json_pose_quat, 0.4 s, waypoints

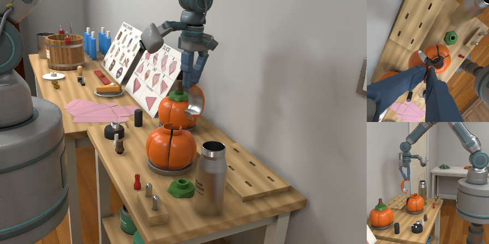R 552 124 273, -3 0 -100, -95 -31 3, 7. Base. Camera 129 -902 622, 34 85 -40, 93 -35 5
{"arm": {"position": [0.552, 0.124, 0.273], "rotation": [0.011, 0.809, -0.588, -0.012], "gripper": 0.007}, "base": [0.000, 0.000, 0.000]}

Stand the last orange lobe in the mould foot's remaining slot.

{"arm": {"position": [0.537, 0.139, 0.191], "rotation": [0.007, 0.883, -0.469, -0.006], "gripper": 0.000}}
